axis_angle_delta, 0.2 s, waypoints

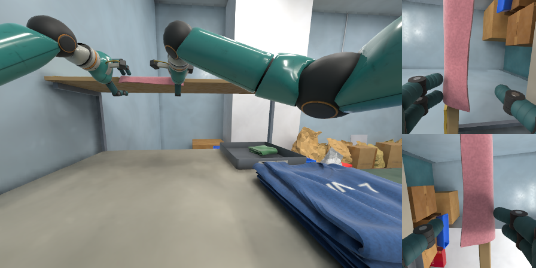R 758 27 357, 98 9 -18, 18 -2 98, 65, tips 0 -40 146, 12 37 147, -12 48 147. L 762 229 356, 97 -17 -17, -17 2 -99, 62, tips 0 40 145, 12 -39 147, -12 -39 147. Base. Head -6 9. Camera 194 -9 236, 98 -10 -15, -10 -99 0

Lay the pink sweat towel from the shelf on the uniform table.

right position: -0.3 0.0 0.2; gripper: 5.8; thumb: 0.0 0.5 0.0; index: 0.0 -0.4 0.0; middle: 0.0 0.1 0.0
left position: -0.1 0.0 0.3; gripper: 5.3; thumb: 0.0 -0.5 0.0; index: 0.0 0.5 0.0; middle: 0.0 0.5 0.0
